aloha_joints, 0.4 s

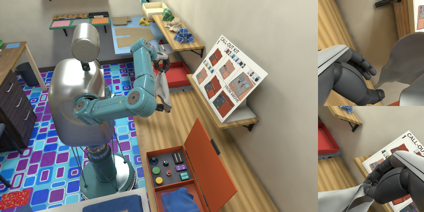R joints 127 34 -78 112 85 -80 58, 461 -55 446, 15 7 -99, 90 41 17, 0, tips 13 45 122, 20 56 125, 4 56 124. L joints 10 8 -38 101 131 3 -6, 481 -52 151, 31 -88 36, -93 -20 31, 32, tips 15 -24 124, 21 -71 125, 4 -71 125. Torso joints 295. Base. Camera 234 -949 1012, 17 73 -66, 97 -23 0
[0.169, 0.143, -0.662, 1.764, 2.289, 0.060, -0.104, 0.34, 0.015, -0.024, 0.124, 0.021, -0.071, 0.125, 0.004, -0.071, 0.125, 2.224, 0.598, -1.366, 1.948, 1.476, -1.402, 1.013, 0.00, 0.013, 0.045, 0.122, 0.020, 0.056, 0.125, 0.004, 0.056, 0.124, 0.295, 0.000, 0.000, 0.000]

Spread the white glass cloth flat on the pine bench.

[0.218, 0.131, -0.710, 1.755, 2.297, 0.117, -0.099, 0.34, 0.015, -0.023, 0.124, 0.021, -0.070, 0.125, 0.004, -0.071, 0.125, 2.224, 0.598, -1.366, 1.947, 1.476, -1.402, 1.012, 0.00, 0.018, 0.064, 0.112, 0.019, 0.039, 0.118, 0.005, 0.048, 0.120, 0.295, 0.000, 0.000, 0.000]
